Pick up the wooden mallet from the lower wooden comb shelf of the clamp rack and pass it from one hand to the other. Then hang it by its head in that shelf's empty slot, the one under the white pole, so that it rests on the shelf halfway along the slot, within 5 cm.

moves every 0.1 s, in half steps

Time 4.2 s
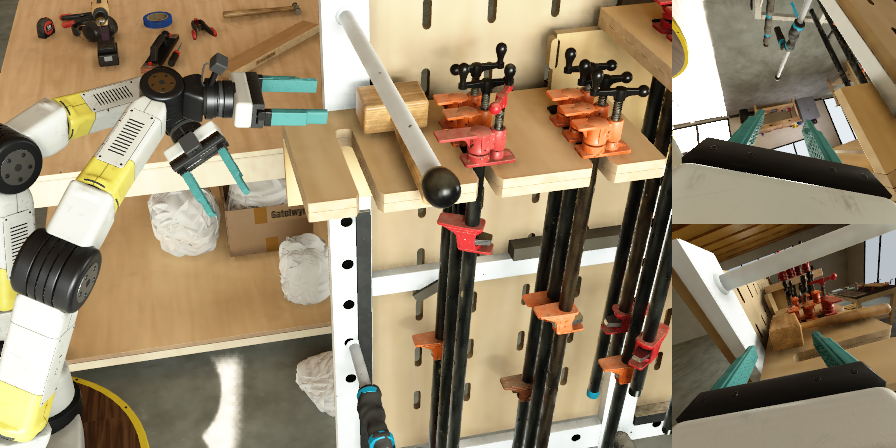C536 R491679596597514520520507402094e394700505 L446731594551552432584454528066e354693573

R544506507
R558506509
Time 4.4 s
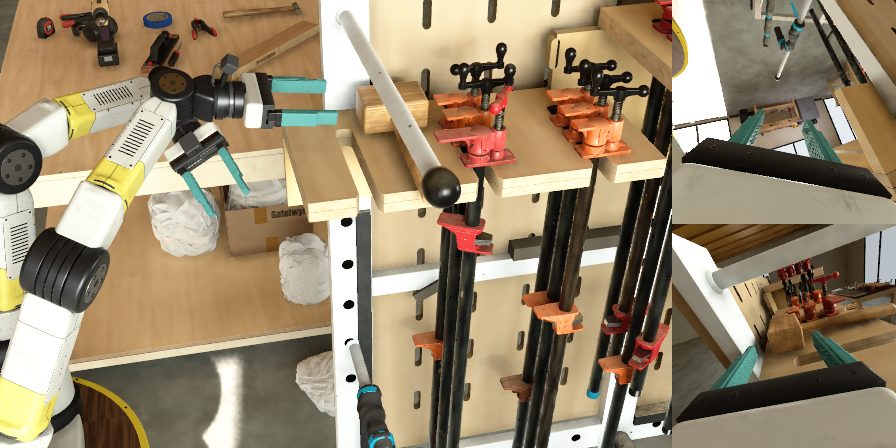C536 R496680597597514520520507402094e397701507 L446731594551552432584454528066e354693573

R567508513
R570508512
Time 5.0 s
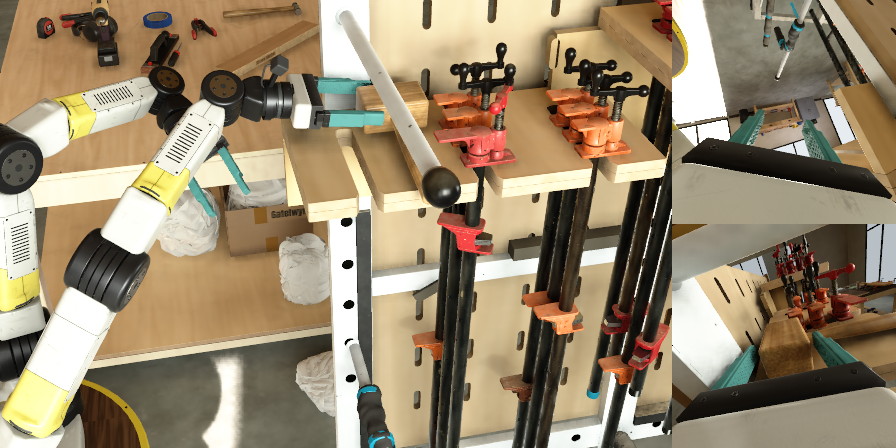C536 R515683601597515520520507402094e408710518 L446731594552552432584454528066e354693573

R510500500
hold
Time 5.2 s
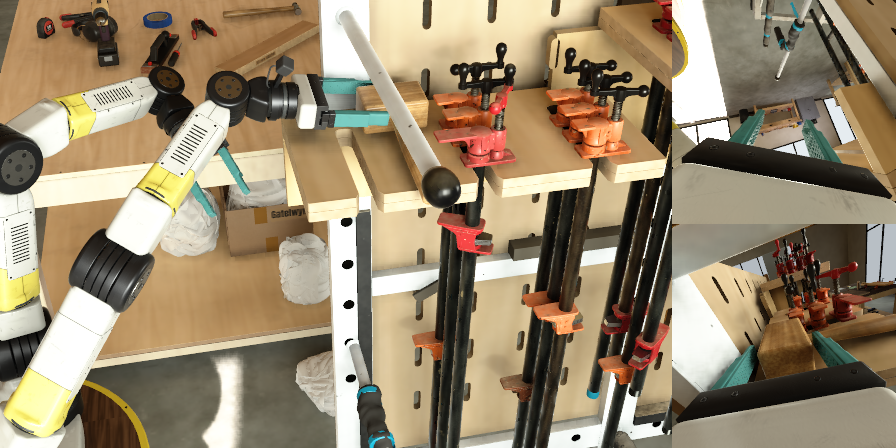C536 R517683601597514520520507402094e409711519 L446731594552552432584454528066e354693573

hold
R496498495501500498460
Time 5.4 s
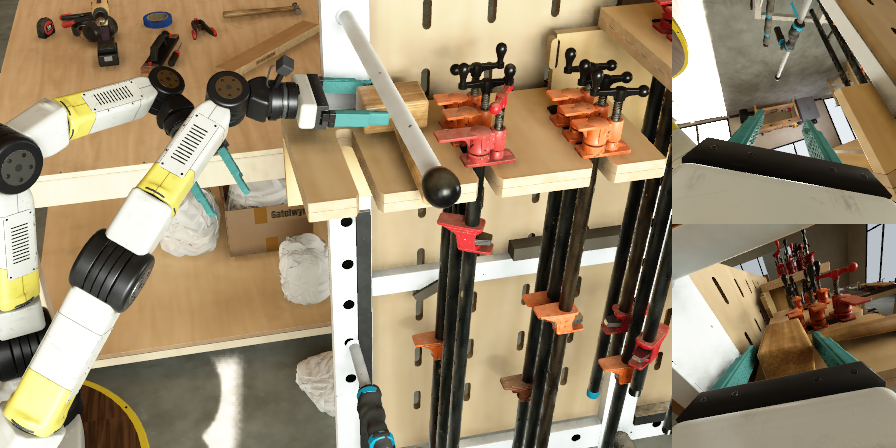C536 R517683601597514520520507402094e409711519 L446731594551552432584454528066e354693573

R498498496500500500460
R498498496500500500460
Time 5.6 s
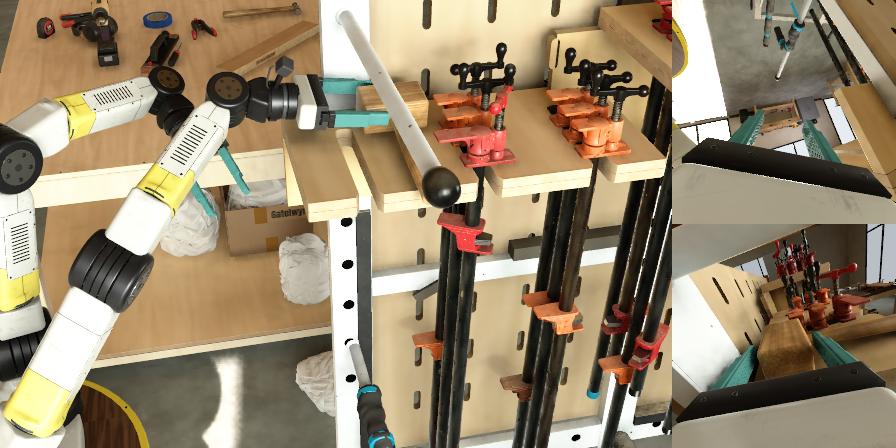C536 R517683601597514520520507402094e409711519 L446731594551552432584454528066e354693573

hold
R497498498500500500460
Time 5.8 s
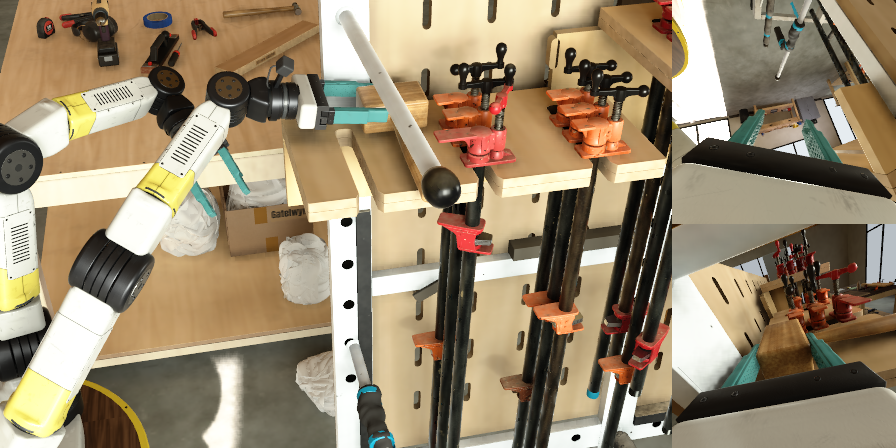C536 R517683601597514520520507402074e409711519 L446731594551552432584454528066e354693573

R497498498500500500490
R497498498500500500490
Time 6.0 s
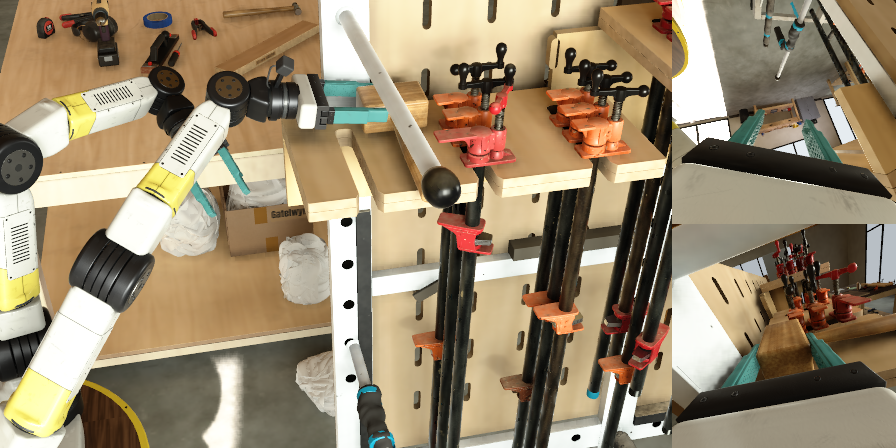C536 R517683601597514520519507402074e409711519 L446731594551552432584454528066e354693573

R496498495500500500490
hold
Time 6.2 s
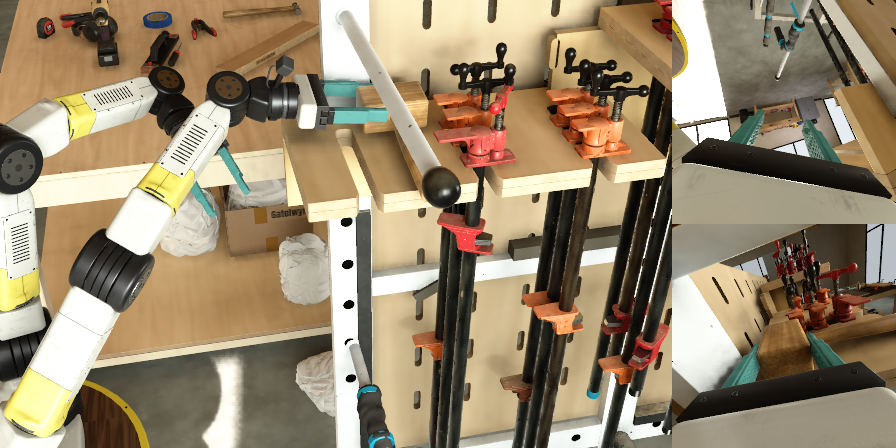C536 R517683601597514520520507402074e409711519 L446731594551552432584454528066e354693573

hold
hold
R498498496
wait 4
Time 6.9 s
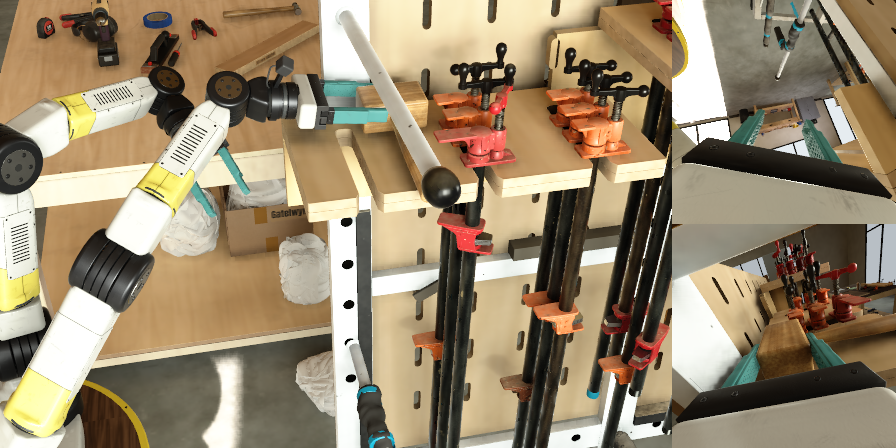C536 R517683601597514520519507402074e409711519 L446731594551552432584454528066e354693573

R495496494
hold
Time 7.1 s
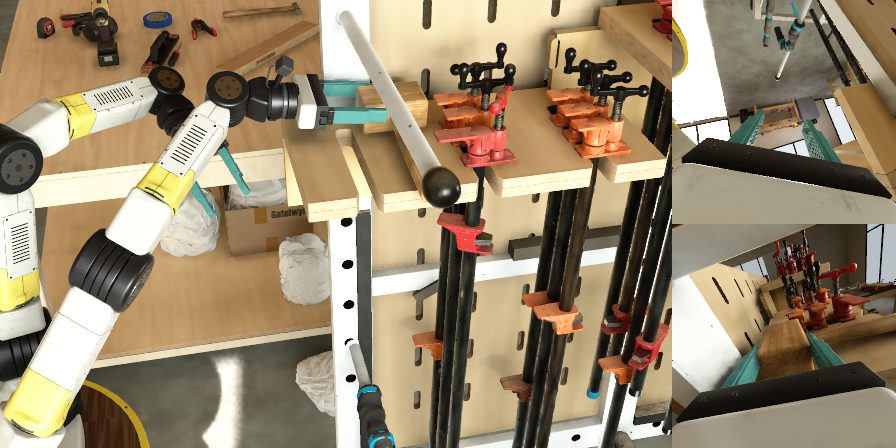C536 R516683601597514520520507402074e409711519 L446731594551552432584454528066e354693573

hold
hold
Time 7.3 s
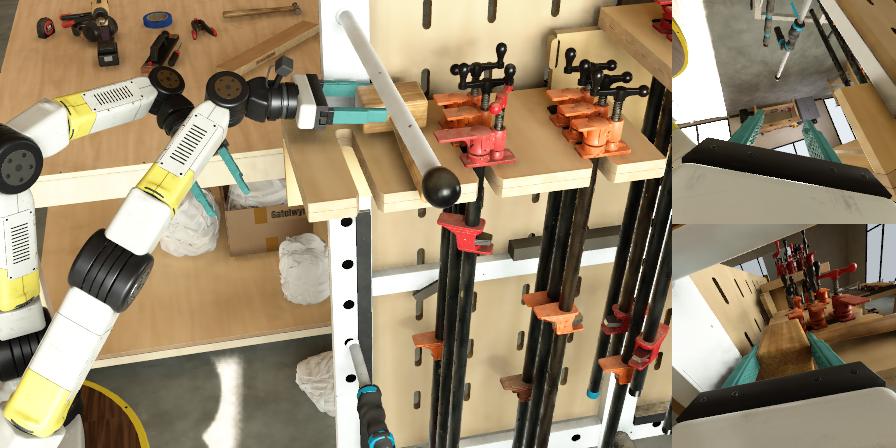C536 R516683601597514520520507402074e409711519 L446731594551552432584454528066e354693573

R490486493 L499496492505502496500
R482476490501500498500 L499496487511506491500
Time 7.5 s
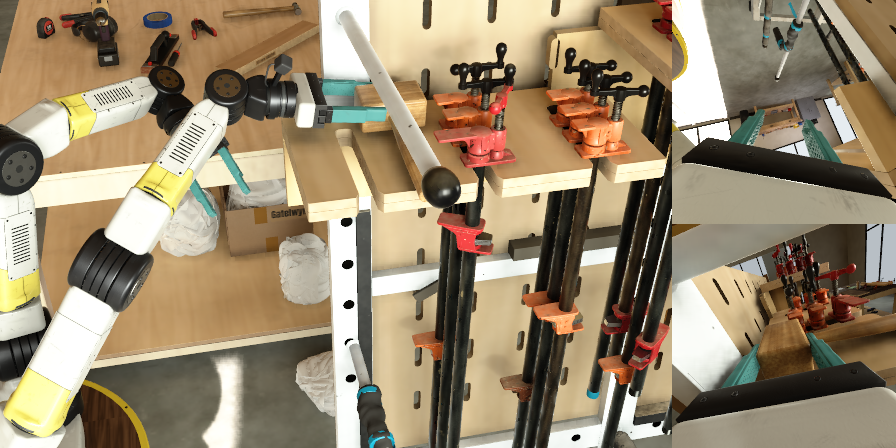C536 R515682600597515520519507402074e409711519 L446731593552552432583451526066e354693572

R471468485 L503494482516508487500
R461466482502498497500 L507494480520510482500e514500466
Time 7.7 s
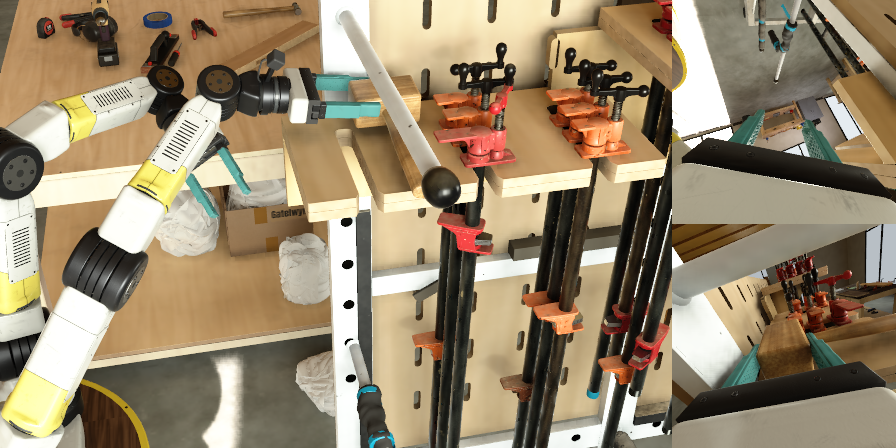C536 R512679599597514521520508402074e407709518 L447731592552554434581445520066e355693569

R450464477504498498500 L509492477524512480500
R440462470505500496500 L510492475525512478500
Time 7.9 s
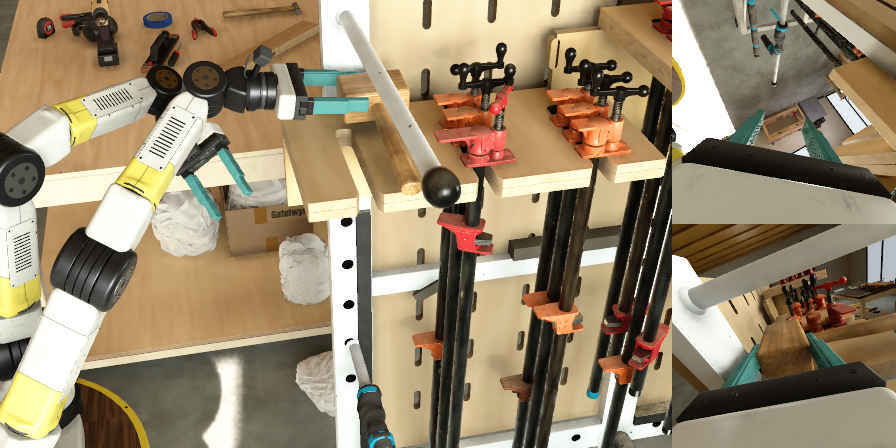C536 R508676597597513521520509403074e404707514 L448730590553555436578439513066e357693564

R430460468505500496500 L510490475525512478500
R425462464505498496500 L509490477526512477500
